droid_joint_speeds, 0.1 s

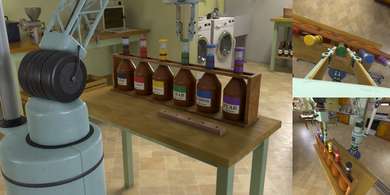R joints -12 38 76 0 66 2, 895 185 375, 0 0 -100, 18 -98 0, 43. Torso joints 148. Camera -404 -779 586, 68 66 -32, 69 -73 -3

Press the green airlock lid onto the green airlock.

[0.01, 0.03, 0.07, 0.00, -0.09, -0.01, 0.81, 0.000]
